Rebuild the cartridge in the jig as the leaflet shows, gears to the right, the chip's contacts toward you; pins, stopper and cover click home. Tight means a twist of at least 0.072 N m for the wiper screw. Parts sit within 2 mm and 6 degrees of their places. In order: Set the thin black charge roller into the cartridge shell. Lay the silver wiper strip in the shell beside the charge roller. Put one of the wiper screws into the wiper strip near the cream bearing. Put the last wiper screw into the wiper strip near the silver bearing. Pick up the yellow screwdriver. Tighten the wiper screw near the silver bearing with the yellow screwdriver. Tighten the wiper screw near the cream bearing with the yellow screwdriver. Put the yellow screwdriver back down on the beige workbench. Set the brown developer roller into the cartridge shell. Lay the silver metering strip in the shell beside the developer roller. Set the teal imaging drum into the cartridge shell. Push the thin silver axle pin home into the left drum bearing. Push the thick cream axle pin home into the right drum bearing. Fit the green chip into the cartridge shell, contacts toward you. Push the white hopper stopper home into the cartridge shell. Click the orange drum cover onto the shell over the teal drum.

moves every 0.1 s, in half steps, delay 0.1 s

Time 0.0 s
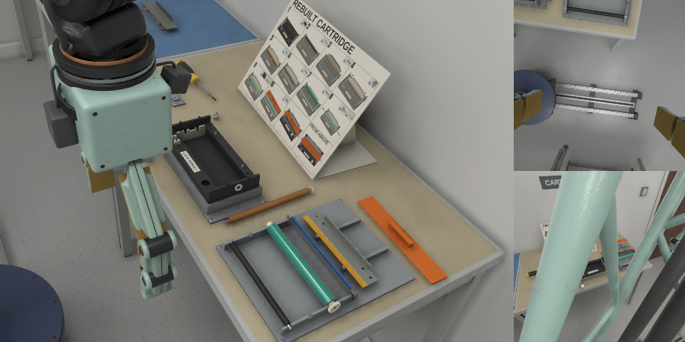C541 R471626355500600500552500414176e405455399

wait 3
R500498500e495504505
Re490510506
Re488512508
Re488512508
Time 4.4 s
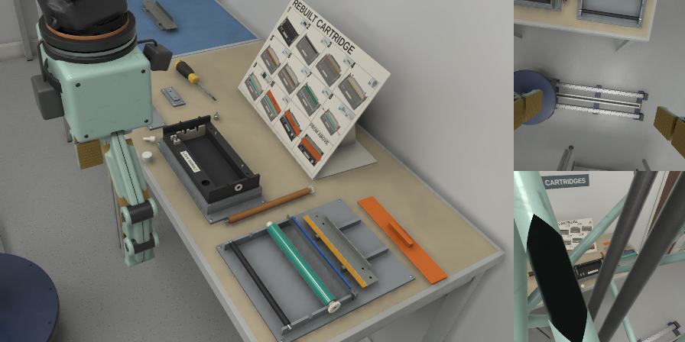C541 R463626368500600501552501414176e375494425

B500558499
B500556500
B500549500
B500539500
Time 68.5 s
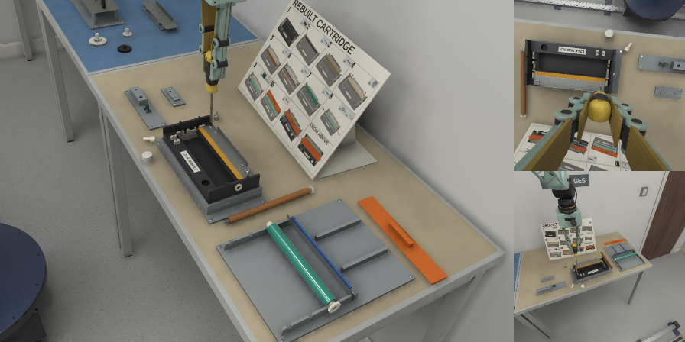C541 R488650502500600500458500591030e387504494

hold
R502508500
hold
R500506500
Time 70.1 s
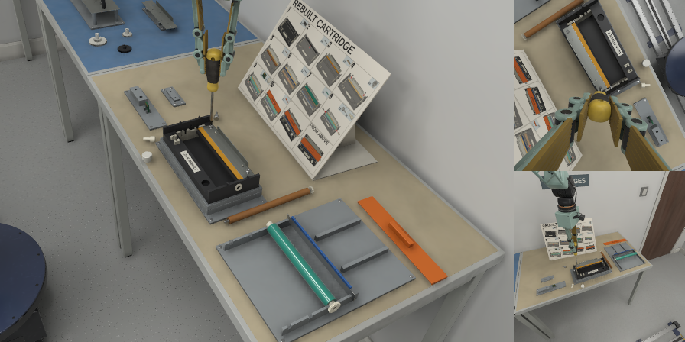C541 R488649502500600500400500503030e387504494

R502500500500420500500
R500500500500420500500
R500500502500418500500
R500500502500420500500
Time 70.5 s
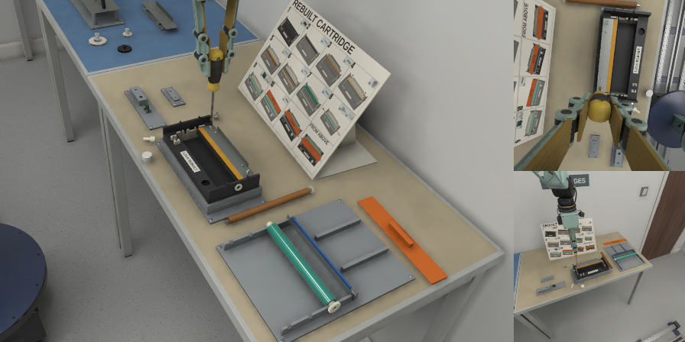C541 R488649503500600500416500445030e387504494

R500500502500420500500
R498500502500418500500
R498498502500418500500
R498498502500418500500
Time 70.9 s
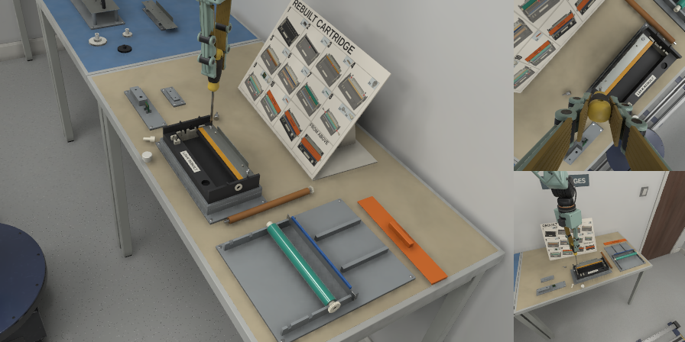C541 R488649503500600500463500407030e387504494

R500500500500420500500
R498500500500420500500
R498500500500418500500
R498500500498418500500
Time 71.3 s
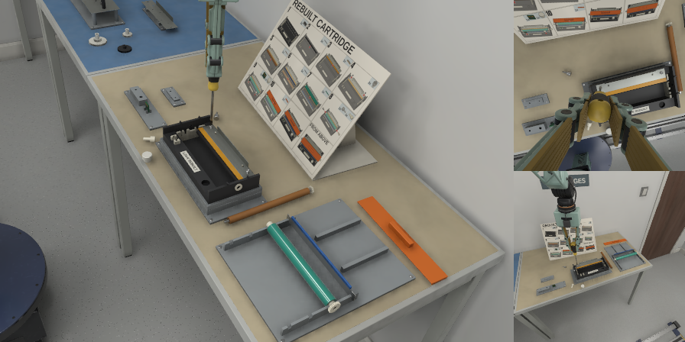C541 R487649503500600501523501403030e386504494

R498500500498420500500
R498500500500420500500
R498498500500418500500
R500500500500418500500
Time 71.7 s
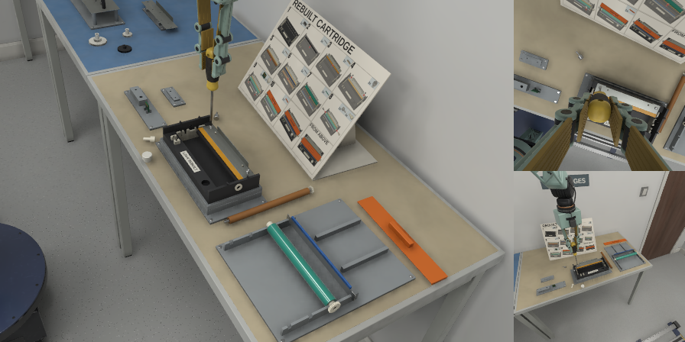C541 R487649503500600500575500434030e386504495

R498500500500420500500
R498500498500418500500
R498498498500418500500
R500500498500420500500
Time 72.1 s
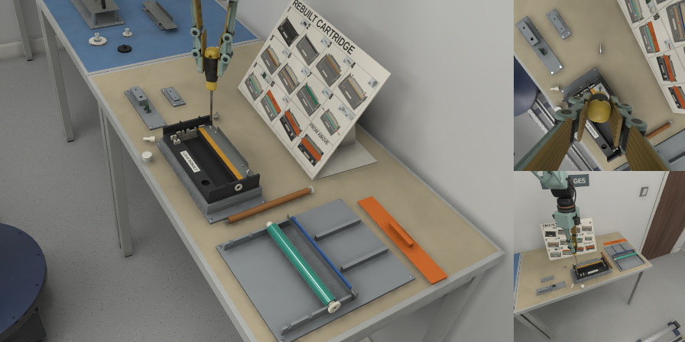C541 R487649503500600500599500489030e386504494

R500504500500434500500
R500510500500466500500
R500512500500506500500
R500508500500546500500
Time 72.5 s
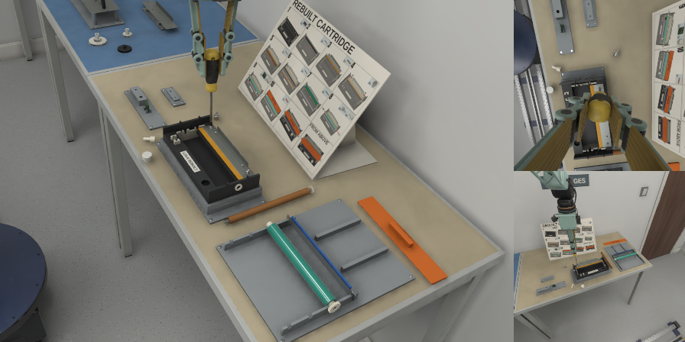C541 R487650503500600500597500526030e386504494

R500506502500574500500
R500506502500584500500
R502508502500584500500
R502508500500584500500
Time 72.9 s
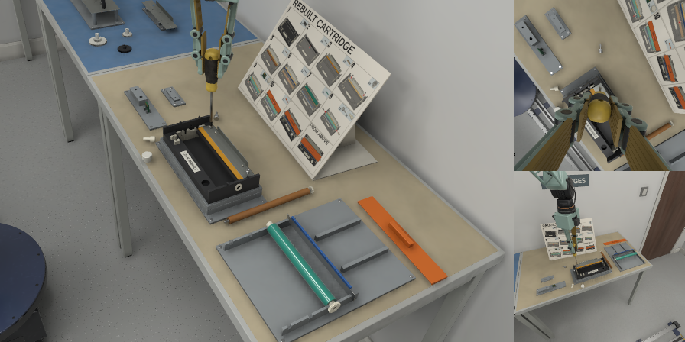C541 R487650503500600500597500474030e386504495

R502508500500582500500
R500508500500584500500
R502508500500584500500
R502508500500584500500
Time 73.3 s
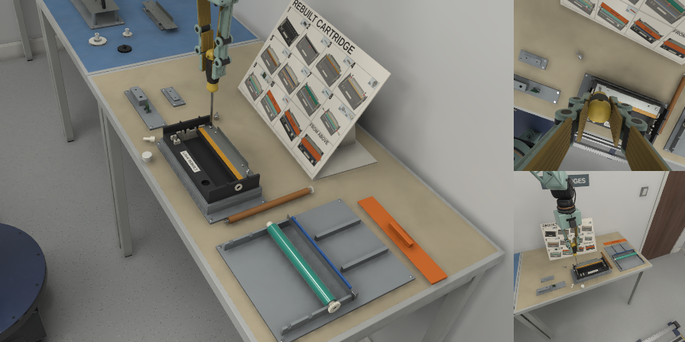C541 R487650503500600500564500423030e387504495

R502508500500584500500
R500508500500584500500
R502508498502584500500
R502508498502584500500
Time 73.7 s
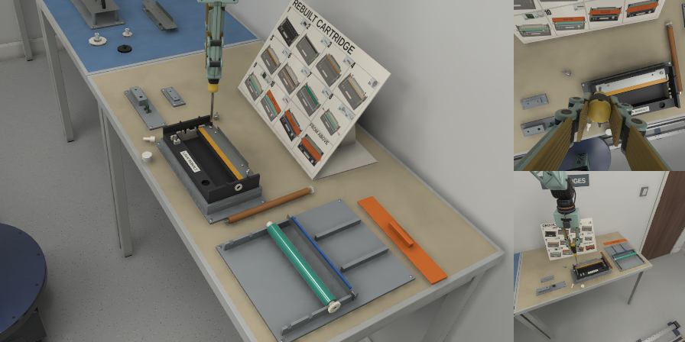C541 R488650503500600500508500400030e387504495

R502508498500584500500
R500508500500584500500
R500508500500584500500
R500508498502584500500
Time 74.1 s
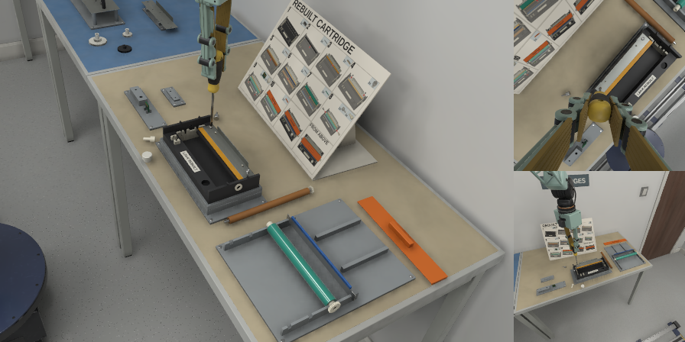C541 R488650503500600500449500414030e387504495

R502508498502584500500
R500508498502584500500
R500508500500582500500
R500508500500582500500
